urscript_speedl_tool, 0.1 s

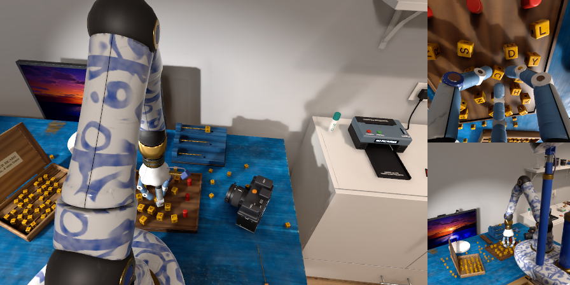R -155 689 489, -4 100 -8, -60 -9 -79, 25, tips 0 -20 147, 18 10 147, -18 11 147. Base. Camera 731, 2 68 73, 100 -3 0

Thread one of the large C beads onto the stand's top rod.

speedl(in_tool([0.003, -0.004, 0.026, 0.00, 0.00, 0.00]), a=5)
rq_move(210)
set_thumb([0.000, 0.000, 0.000])
set_index([0.000, 0.000, 0.000])
set_middle([0.000, 0.000, 0.000])
set_base([0.000, 0.000, 0.00])
